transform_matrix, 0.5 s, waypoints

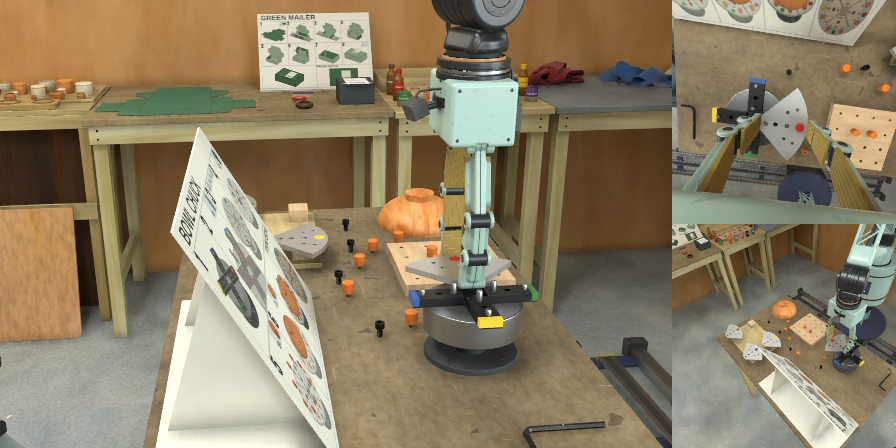R 842 300 111, 1 0 -100, -1 -100 0, 88. Base. Camera 1117 1251 507, -11 -94 -34, -99 11 -1
matrix: 1.000 -0.008 0.007 0.842 -0.008 -1.000 -0.004 0.300 0.007 0.004 -1.000 0.111; gripper: 0.088
base: 0.000 0.000 0.000

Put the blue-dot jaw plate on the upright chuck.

matrix: 1.000 -0.008 0.007 0.842 -0.008 -1.000 -0.004 0.300 0.007 0.004 -1.000 0.121; gripper: 0.103
